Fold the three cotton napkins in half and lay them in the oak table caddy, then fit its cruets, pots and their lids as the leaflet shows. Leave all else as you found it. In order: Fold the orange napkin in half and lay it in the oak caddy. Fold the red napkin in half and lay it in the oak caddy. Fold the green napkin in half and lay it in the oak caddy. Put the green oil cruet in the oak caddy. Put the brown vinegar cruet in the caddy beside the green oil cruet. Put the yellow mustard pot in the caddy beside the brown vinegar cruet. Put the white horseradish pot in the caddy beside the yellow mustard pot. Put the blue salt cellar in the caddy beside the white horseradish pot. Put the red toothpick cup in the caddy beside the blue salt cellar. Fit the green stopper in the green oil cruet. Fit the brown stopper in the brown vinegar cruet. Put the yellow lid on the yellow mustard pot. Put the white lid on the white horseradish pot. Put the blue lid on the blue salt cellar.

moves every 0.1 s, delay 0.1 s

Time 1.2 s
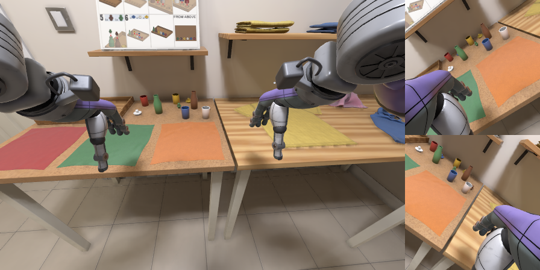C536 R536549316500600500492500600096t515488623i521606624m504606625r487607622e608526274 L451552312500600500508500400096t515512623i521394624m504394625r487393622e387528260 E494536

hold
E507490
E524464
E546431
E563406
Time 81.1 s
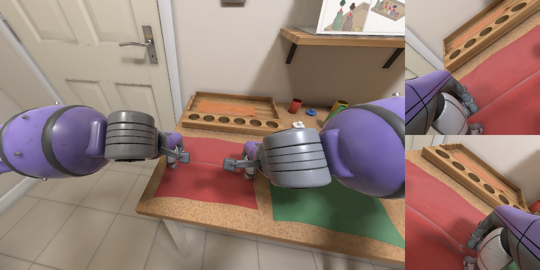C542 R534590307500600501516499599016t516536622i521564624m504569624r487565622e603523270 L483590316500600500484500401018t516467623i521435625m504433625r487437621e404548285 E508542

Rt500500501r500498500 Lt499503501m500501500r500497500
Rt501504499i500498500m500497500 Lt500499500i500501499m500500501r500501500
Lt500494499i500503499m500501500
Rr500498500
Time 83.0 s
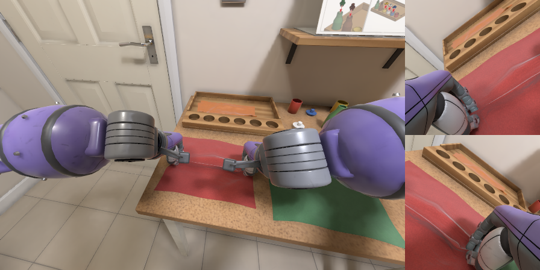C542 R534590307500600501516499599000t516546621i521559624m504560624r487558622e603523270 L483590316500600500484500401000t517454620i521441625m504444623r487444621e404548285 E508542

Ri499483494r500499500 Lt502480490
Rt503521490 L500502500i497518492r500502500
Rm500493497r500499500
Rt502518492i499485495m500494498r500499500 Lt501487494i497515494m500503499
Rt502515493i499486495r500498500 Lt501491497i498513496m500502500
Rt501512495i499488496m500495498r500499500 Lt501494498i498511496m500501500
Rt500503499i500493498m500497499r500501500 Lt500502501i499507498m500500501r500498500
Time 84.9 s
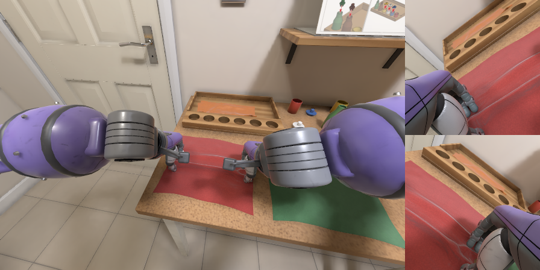C542 R534590307500600501516499599029t515524624i521568626m504568625r487566622e603523270 L483590316500600500484500401028t515475624i521431625m504431625r487433621e403548285 E508542

Rt500490500i500509499m500508500r500505500 Lt501509500i500492500m500493500r500496500
Rt500491500i500501500
Rt500489500i500501500m499508500r500505500 Lt501508500i500491500m500493501r500495500
Rt500490500m499507500r500505500 Lt500507500i500492500r500495500
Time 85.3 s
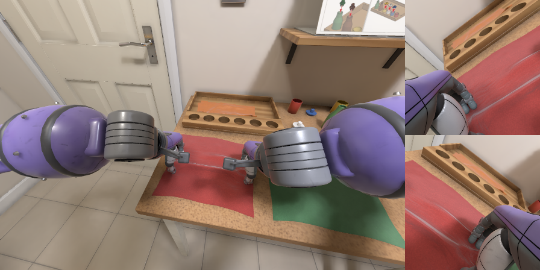C542 R534590307500600500516500599041t515519624i521575625m504575625r487571622e603523270 L483590316500600500484500401042t515482624i521425625m504425625r487429622e403548285 E508542

Rt500490500i500501500m500508500r500505500 Lt500507499i501492499m500493500r500495500
Rt500491500i500502500m500506500r500504500 Lt500506499i501493499m500492500r500496500
Rt500492500i500504500m500506500r500504500 Lt500505499i500497500m500492500r500496500
Ri500505500 Lt500499500i500500501m500496501r500499500
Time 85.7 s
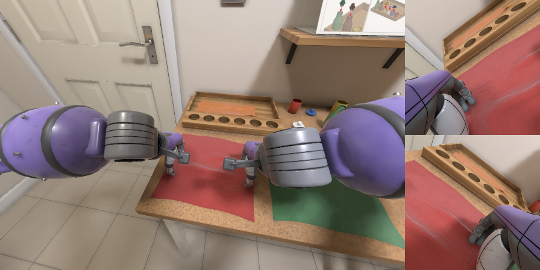C542 R534590307500600500516500599053t515511624i521576625m504582625r487577622e603523270 L483590316500600500484500401056t515489623i522416624m504420624r487423622e403548285 E508542

Rt501496500i500505500 Lt500491501i499505501m500502501r500502500
Rt500504500i500498500m500500501r500496500 Lt501482499i499510500m500506500
Rt501511500i500494500m500497501 Lt501476497i499514499m500508499
Rt501518498i500491499m501495500 Lt501480497i500512499m500507499r500502500
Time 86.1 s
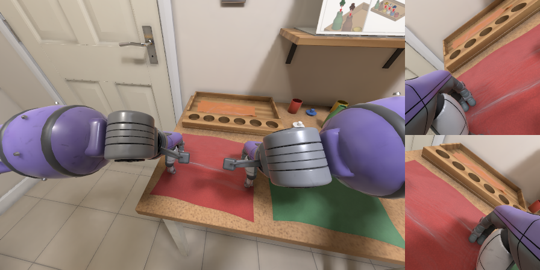C542 R534590307500600500516500599054t515511624i521577625m504584625r487577622e603523270 L483590316500600501484501401042t516479623i521421625m504422625r487424622e403548285 E508542

Rt501518498i500491499m501494500 Lt500491499m500506500r500505500
Rt501512498m500494499r500497500 Lt499518503i501494501m500495501r500496500
Rt500502500m500494500r500495500 Li500491501
Rt499498501m500494500r500494500 Lt499517502i500490501
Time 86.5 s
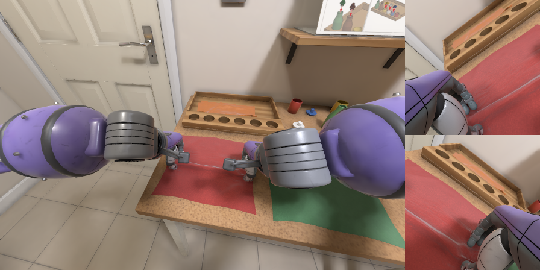C542 R534590307500600501516499599030t516529622i521567624m504580624r487574622e603523270 L483590316500600500484500401032t516474624i521427625m504426625r487424622e403548285 E508542

Rt499496502i500500501 Lt500509500i500491500
R500502499499500500500t499496501i500501501r500497500 Lt500506500
Ri500500501r500498500
Rm500498501r500497500 Lt500503500m500498500
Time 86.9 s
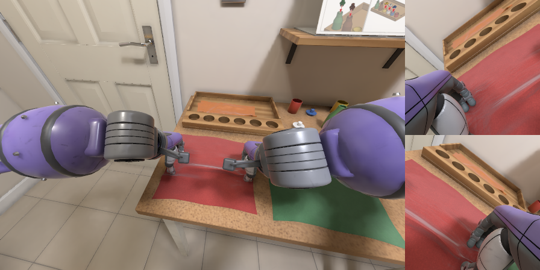C542 R534590307500600501516499599029t515527623i521567625m504576625r487568622e603523270 L483590316500600500484500401050t515485624i521418625m504422625r487420622e403548285 E508542

Rt500496501i500501501m500499501r501500500 Lt500506500i501496500m500496501r500498500
Rt500493501i500507501m500502501r500507500 Lm500495501
Rt500489501i500513500m500505500r500513500 Lt500506500m500495501r500498500
Rt500488500i500514500m500506500r500513499 Li500499500
Rt500488500i500513500m500506500 Li499503500m500494501
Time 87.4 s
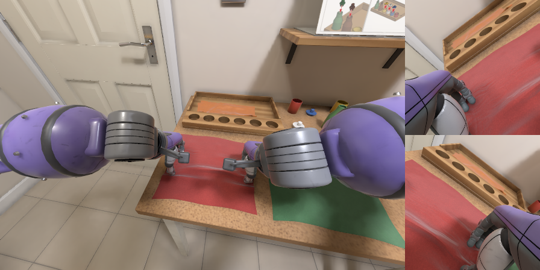C542 R534590307500600501516499599037t515522624i521571625m504576625r487573622e603523270 L483590316500600500484500401054t515487624i522414625m504421625r487419622e403548285 E508542

Rt500489500i500506500m500505500 Li499504500
Rt500491500 Lm500494501
Rt500493500m500504500 Li500503500
Rm500503501 Lm499495501
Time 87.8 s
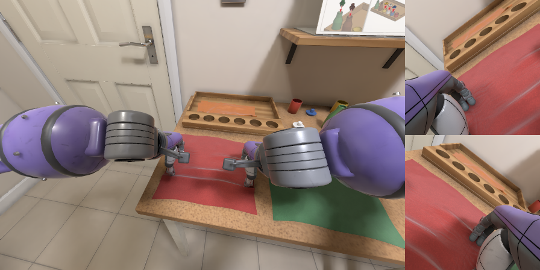C542 R534590307500600500516500599053t515513624i521581625m504581625r488581621e603523270 L483590316500600500484500401055t515488624i521417625m504419625r487418622e403548285 E508542

Lt500499500
Lt500494500i500503500m500499500r500505500
Ri501503500 Lt500490500i500504500m500502500
Rt500501500i501500500m500501500r500498500 Lt500489500i500505500m500503500r500505500
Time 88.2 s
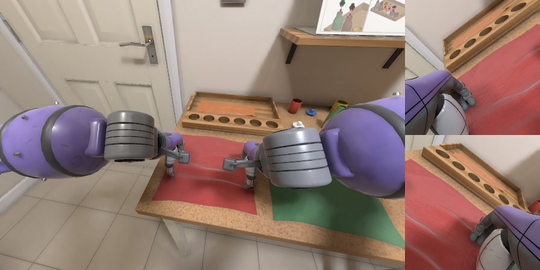C542 R534590307500600501516499599059t515508624i521581625m504582625r488581621e603523270 L483590316500600501484500401056t515490624i521419625m504418625r487419622e403548285 E508542

Rt500508500i500497500m500499500r500495500 Li500505500m500503500r500503500
Rt501513500i500494500m500497500 Lm500503500r500503500
Lt501497500i500503500m500503500r500503500
Ri500495500m500497500r500498500 Lt500499500r500503500
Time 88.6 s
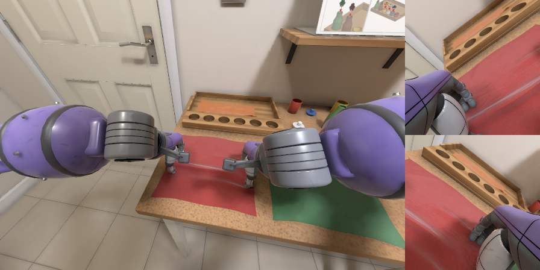C542 R534590307500600500516500599055t515511624i521580625m504582625r488578621e603523270 L483590316500600500484500401045t515482624i521422625m504421625r487425622e403548285 E508542

Rt500506500i500496500m500497500r500496500 Lm500502500r500503500
Rt500503500m500497500
Rt500502500r500496500 Lr500502500
Rm500498500r500497500 Lt501500500
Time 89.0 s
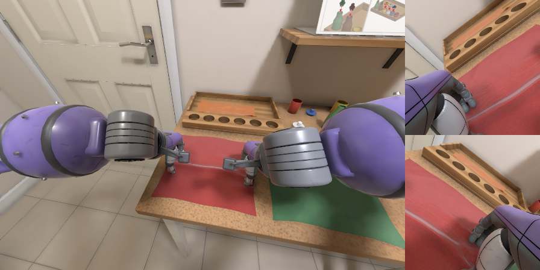C542 R534590307500600500516500599045t515517624i521576625m504578625r488574621e603523270 L483590316500600500484500401043t515482624i521422625m504424625r487428622e403548285 E508542

Rt500501500
R501502500 L500501500
R501501500 L500500500
R500498500r500499500 L500498501
R500496501 L500495501
R500494501 L500494501t500503500i500497500m500497501r500491500
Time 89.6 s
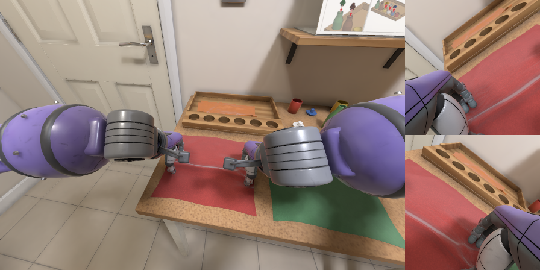C542 R534589307500600500516500599043t515517625i521575625m504576625r488571621e603523270 L483589316500600500484500401043t515482624i521424625m504424625r487429622e403548285 E508542

R501495502t500495500i500507500m500505500r500512500 L500495502t499506500i500495500m500495501r500489500
R501497503 L501497504i500495500
R500499505 L501499506m500497500
R500500506r500503500 L501500507t500501500
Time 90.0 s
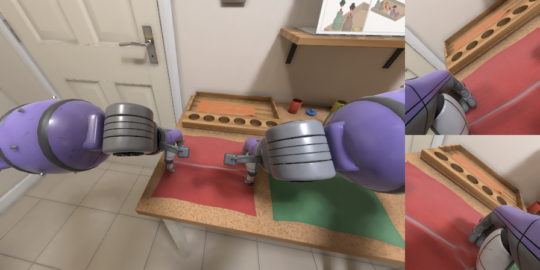C542 R534587308500600500516500599050t515515625i521579626m504580625r488579621e603522269 L483587317500600500484500401051t515487624i521420625m504420626r487420622e404547286 E508542

R500501505 L501501507
R500503503 L501502504
R500505501 L500504501
R500506500 L500506500
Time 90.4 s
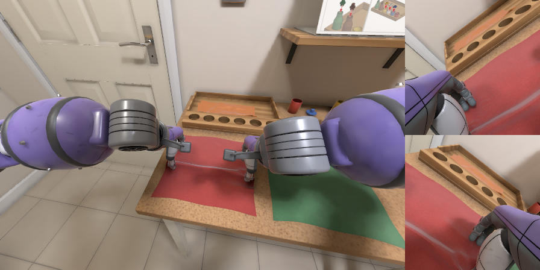C542 R534588310500600500516500599054t515513624i521581625m504581625r488582621e603522270 L483588319500600500484500401054t515488624i521419625m504419626r487419622e404547286 E508542

R500505500 L500506500
R500504500 L500504500
L500502500
R500503500
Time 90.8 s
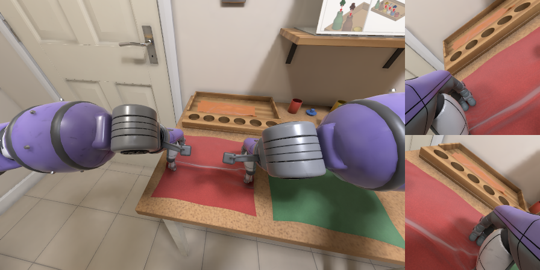C542 R534590310500600500516500599054t515513624i521581625m504581625r488582621e603523270 L483590319500600500484500401054t515488624i521419625m504419625r487419622e404548286 E508542

Rt500499500m500501501 L500502500
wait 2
Rt500501500m500500501r500497500 Lt500499500i500501500r500503500
Rt500506500i500497500m500499500r500494500 Lt500494500i500503500m500502500r500506500
Rt500510499i500494500m500498500 Lt501490499i500505500m500503500
Rt501512499m500497500r500496500 Lt501488499i500506500
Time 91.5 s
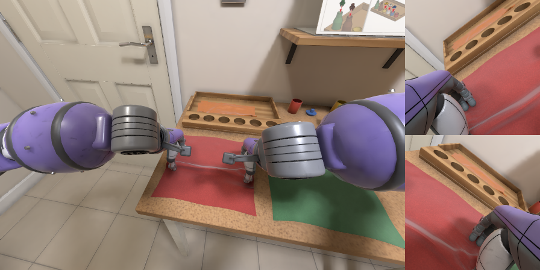C542 R534590310500600500516500599052t515513624i521580625m504580625r488578621e603523270 L483590319500600500484500401051t515486624i521420625m504419625r487422622e404548286 E508542

Rt501514498i500493499m500495499r500497500 L500502500t501487498i500507499m500505499r500503500
Rt501511498i500492499m500494499r500496500 Li500506499m500506499r500504500
Rt500505500i500494500m500495500r500496500 Lt500497500m500505500r500504500
R500502498t499499501i500496500r500496500 Lt499502501i500502500r500504500
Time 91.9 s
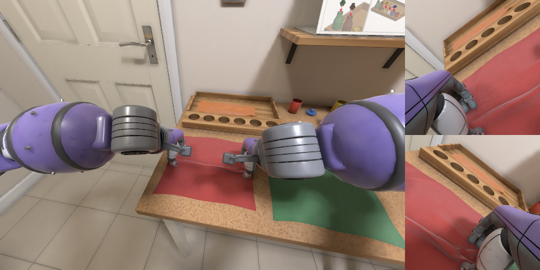C542 R534590310500600501516499599032t516528622i521574625m504575624r488573621e603524270 L484590319500600501484500401032t516473623i521427625m504424624r487427622e404548286 E508542

Ri500498500r500498500 Lr500502500
Rt499494501i500499500m500501500r500502500 Lt499505501i500499501r500498500
Rt500492501i500501500r500505500 Lt500507501i500497501m500500501r500495500
Rt500492501i500502500m500502500 Lt500507501r500495500
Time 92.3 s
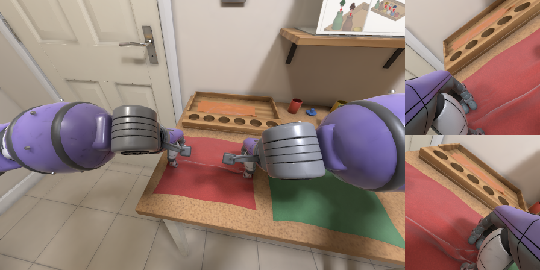C542 R534590310500600501516499599034t515526624i521574625m504574625r488572621e603524270 L484590319500600501484501401034t515475624i521428625m504425625r487428622e404548286 E508542

Rt500492501 Lt500507500i500496500m500499500
Rt500492501 Lt500505500
Rt500492500 Lt500504500i500497500
Rt500492500 Lt500503500
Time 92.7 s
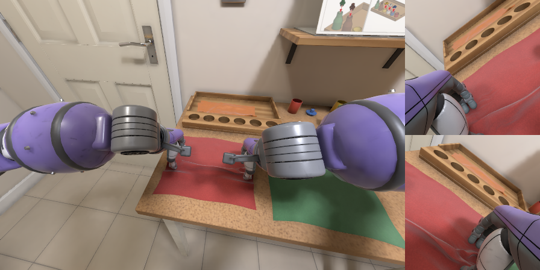C542 R534590310500600500516500599039t515521624i521575625m504576625r488576621e603523270 L484590319500600500484500401042t515482624i521425625m504424625r487424622e404548286 E508542

Rt500495500 Lr500501500
Rt500501500i500499500r500496500 Lt500498500i500501500r500504500
Rt500510499i500496499m500498500r500495500 Lt501489499i500504500m500502500r500505500
Rt501517498i500492499m500496500 Lt501482497i500508499m500504499
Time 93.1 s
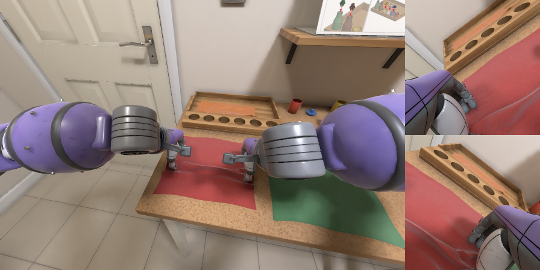C542 R534590310500600500516500599043t515517624i521575625m504576625r488574621e603524270 L484590319500600500484500401043t515483624i521425625m504424625r487426622e404548286 E508542

Rt501520496i500490498m500495499 Lt501481496i500510498m500505499
Rt502521495i499489498m500493499r500498500 Lt501483496i500512498m500507499r500503500
Rt501512497m500493499r500496500 Lt501492499i500508499r500504500
Rt500505500r500495500 Lt500497500m500505500r500505500
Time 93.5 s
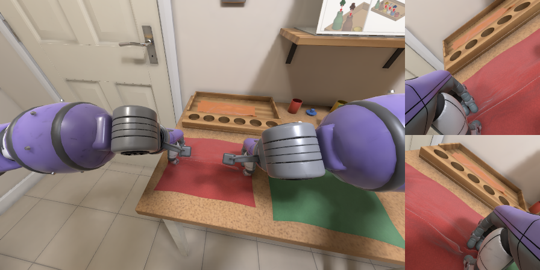C542 R534590310500600500516500599013t517540620i521563623m504571624r488570621e603524270 L483590319500600500484500401013t516461620i521436623m504430624r487430622e404548286 E508542

Rt499498502i500499501r500495500 Lt499502501r500505500
Rt499496502m500498501r500496500 Lt499504502i500500501m500503501r500505500
Rt499495502i501501501m500498501r500496500 Lt499506502i500499501m500501501
Rm500497501r500497500 Lt500503501i500500501m500502500r500503500
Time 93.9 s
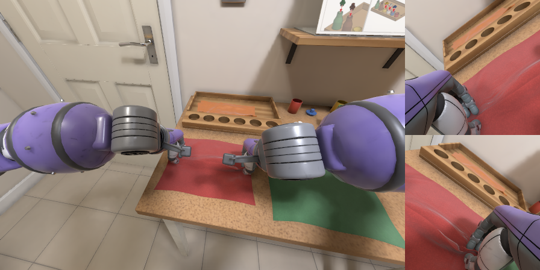C542 R534590310500600500516500599010t516539621i520561624m504567624r488564621e603524270 L483590319500600500484500401011t516462622i521438624m504434624r487437622e404548286 E508542

Rt500496502i500501501r500497500 Lt500501501m500502500r500502500
Rt500502500i500498500m500497500 Lt500496500i500502500m500503500r500502500
Rt500504499i500497500m500497500 Lt500496499i500503499
Rt501510496i500493498m500495499r500498500 Lt501490497i500507498m500504499r500502500
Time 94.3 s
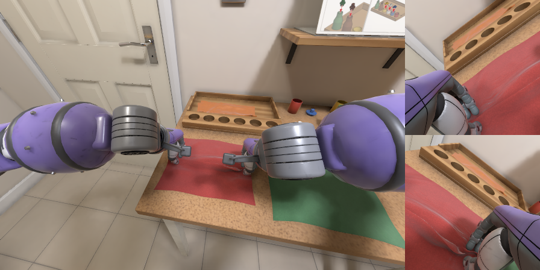C542 R534590310500600500516500599011t516537623i521561624m504565624r488561621e603524270 L483590319500600500484500401010t516463623i521439624m504436624r487439622e404548286 E508542

Rt501508497 Lm500504499r500502500
Rt501512496i499492498m500494499r500498500 Lt501488496i499507498m501506499
Lt501490496i499507498
Rt502517492i499489496m500493498r500499500 Lt502484492i499511496m500506498r500502500
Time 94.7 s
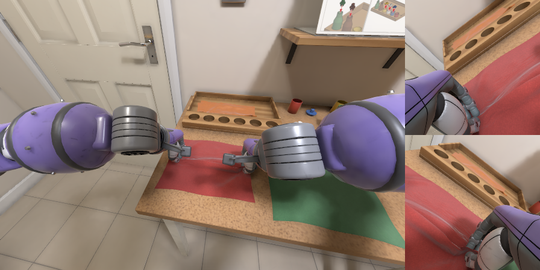C542 R534590310500600500516500599001t516543621i520557624m504561624r488559621e603524270 L483590319500600500484500401000t516457621i521442623m504440624r487441622e404548286 E508542

Rt502518492i500488496m501493498r500498500 Lt502485493m500505498
Rt503520491i500486495m501493498 Lt502482492i500513495m500506498r500502500
Rt503520490r500498500
Rt503522489i499485494m500492497r500497500 Lt502482491i500515494m500506498r500502500
Ri499484494 Lt502482491i499516494r500502500
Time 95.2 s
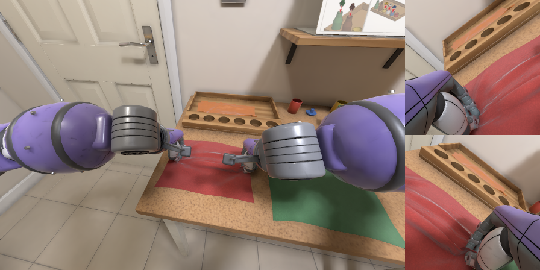C542 R534590310500600500516500599000t516543621i521558624m505559624r488557621e603524270 L483590319500600500484500401000t516453620i521443624m504443623r487443622e404548286 E508542

Lm500506498r500502500
Rt503523489 Lt502481491r500502500
Ri500483493m500492497r500499500 Lt503481490i499516493m501506497r500502500
Lt503480490m501507497r500502500
Ri499483493r500498500 Li499517493
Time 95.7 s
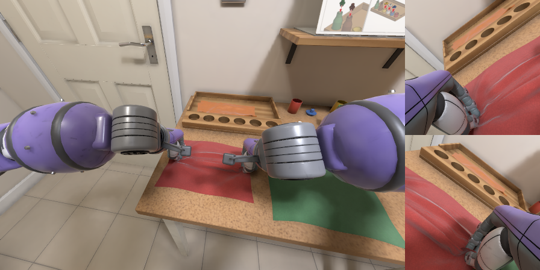C542 R534590310500600500516500599000t516543622i521557625m504558624r488555622e603524270 L484590319500600500484500401000t516453620i521444624m504445624r487446622e404548286 E508542

Rt502524488m501491496
Ri497483493
Lt502480489m500507497r500501500
hold
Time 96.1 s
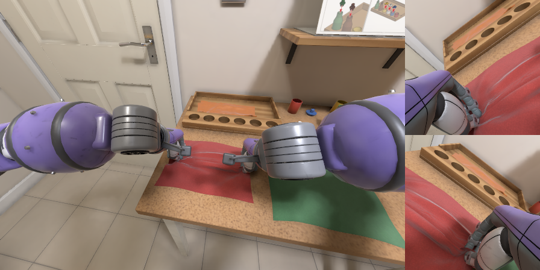C542 R534590310500600500516500599000t517543622i522557625m505557625r488553622e603523270 L484590319500600500484500401000t516453621i524445624m504445624r487448622e404548286 E508542

Rr500499500 L500501500
R501500501i499482493 L500500500
R501497501 L500497500
R501493500 L500492500
R500488500t502524488 L500487500t503483491m501507497
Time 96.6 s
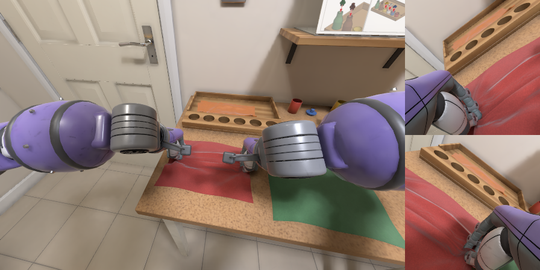C542 R534589310500600500516500599000t516544622i524557625m505557625r488552622e603523270 L484589319500600500484500401000t515449619i523448623m504446624r487448622e404548286 E508542

R500483500m500491496 L500483500i497512495e499490502
R500480501 L500481500t504486493r500501500e500487503
R500479500t503523488r500499500 L500479500i497512495
R499479500e500484496 L500479500t501512506i498498502m500500502r500503500
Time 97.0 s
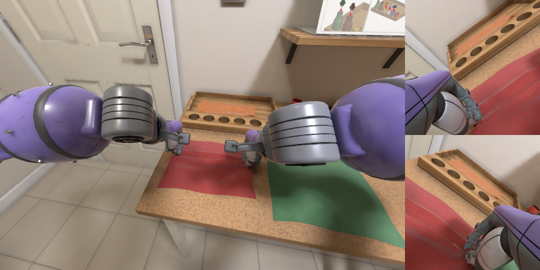C542 R534582310500600500516500599000t516546621i524556625m504556624r488552622e603519269 L483581319500600500484500401000t515446618i523449624m504447624r487449622e404544287 E508542

R499478500i496482492 L501478500t500509506i498500502m500502502r500504500
R500479500 L500479501t501510505i498502501m500503501r500499500
R500479501 L500479501t502498499i498508497m500503498r500498500
R500481502 L500481501t502497499i498509497m500504498
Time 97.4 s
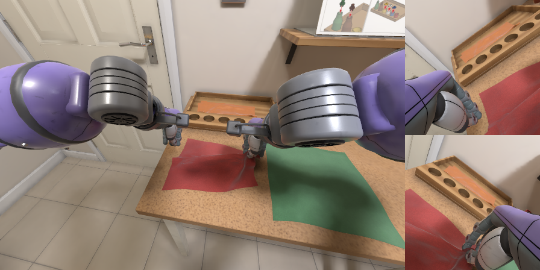C542 R534573310500600500516500599000t516546621i526555625m504556624r488551622e603514267 L484573319500600500484500401000t514450622i522446626m504448626r487451622e405540288 E508542

R500488501 L500488501t501504501i499504499m500501499
R500497500 Li500503499
Lm500501500
R500500500 L500500500t501504501i500502499
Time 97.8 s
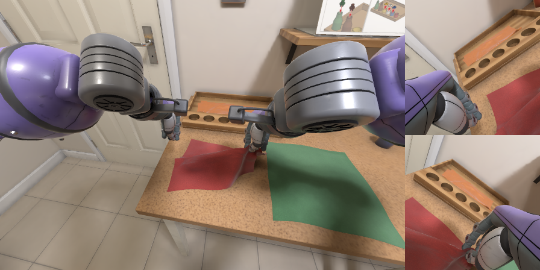C542 R534569310500600500516500599000t516546621i526555625m504556624r488551622e603511266 L484568319500600500484500401000t513450621i522447626m504448625r487449622e406538289 E508542

Li500502500
Lt500504501m499500500
Lt500504501i500502500
Lt500504500m500499500
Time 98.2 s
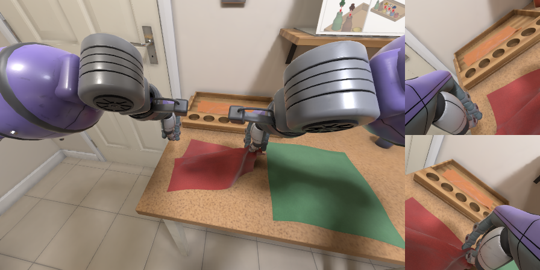C542 R534568310500600500516500599000t516546621i526555625m504556624r488551622e603511266 L484568319500600500484500401000t513451621i523447626m503449626r487449622e406538289 E508542

Li500501500m500499500
Lt500504500
hold
hold
Li501499500m499498501
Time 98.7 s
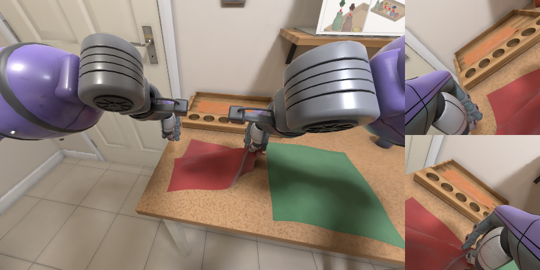C542 R534568310500600500516500599000t516546621i526555625m504556624r488551622e603511266 L484568319500600500484500401000t513453620i523448626m503449625r487449622e406538289 E508542

L501500500t500506502i501497501m499496501r500498500
L502501500t500511502i501494501m500494501r500495500
L503502500500501500500t500516502i501487502m500491500r500493499
L504503500t500509501i500494500m501495500r500494500
L504504500500501500500t500509501i500489501m501492500r500491500
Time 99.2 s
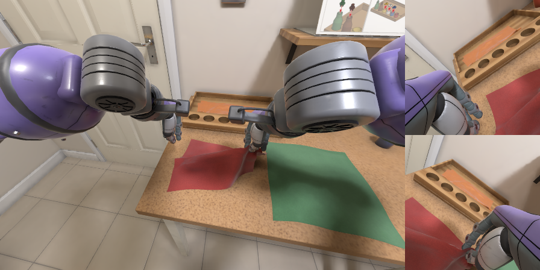C542 R534569310500600500516500599000t516546621i526555625m504556624r488551622e603511266 L484569319500600500484500401004t513463622i524444627m502443626r487445621e406538289 E508542

L504504500500501500500t501502501i499495499m501497500r500495500
L504505500500502500500t501507501i499489499m501493499r500492500
L504506500t501500501i499495499m500500499r500499500
L505506499500501500500t501505501i499494499m500495500r500494500
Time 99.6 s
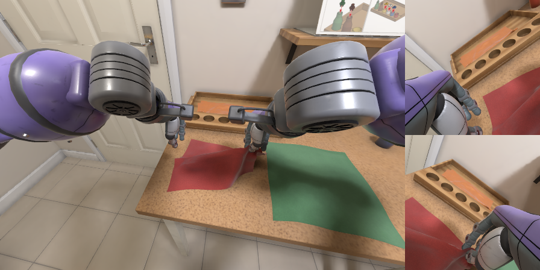C542 R534569310500600500516500599000t516546621i526555625m504556624r488551622e603511266 L486570319500600500482500402019t514471623i523437627m503437626r487437621e408539290 E508542

L505506499500502500500t501502501i499498499r500497500
L505508500t501508500i499494498m500491500r500491500
L506510500500502499500t501501500i499499499m501498500r500498500
L507513500500503500500t500505500i500495499m501495499r500494500
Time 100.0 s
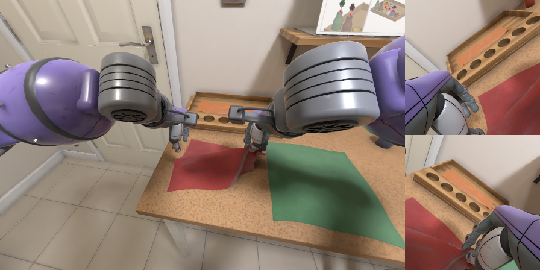C542 R534568310500600500516500599000t516546621i526555625m504556624r488551622e603511266 L488573319500600500479500402029t515475624i521431626m503431626r487431621e409541291 E508542

L507515500500503500500t500502500m500498500r500498500
L506516500500503500500t500508500i500492500m500492500r500492500
L503517500t500511500i500490500m500490500r500490500
L502517500m500491500
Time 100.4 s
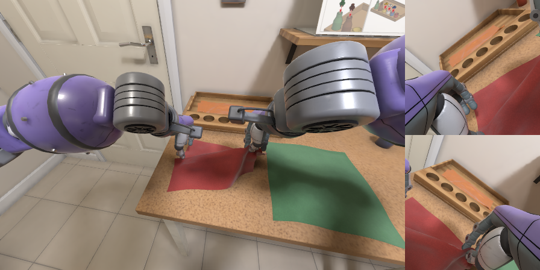C542 R534569310500600500516500599000t516546621i526555625m504556624r488551622e603511266 L491580319500600500475500403039t515480624i521426625m504426625r487425621e410544291 E508542

L501516500i500495500
L500514500
L499512500
L500508500e498500499
